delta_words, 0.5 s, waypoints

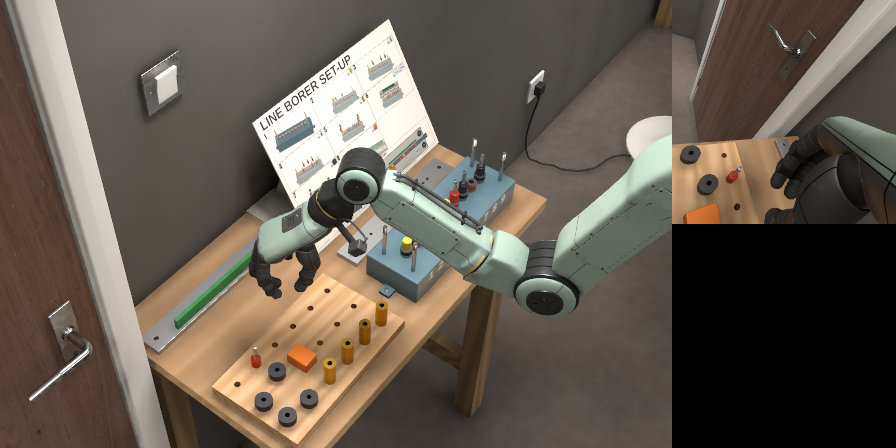R -87 1250 1020, 1 100 1, -100 1 -6, 21, tips 20 36 148, 31 76 150, 8 76 149, -14 48 79. Base. Camera 1426, 0 73 68, 100 0 0

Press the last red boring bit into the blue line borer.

R left 58 down 80 near 52 ccw 3 open 1t500500500i500501499m500500500r500500500
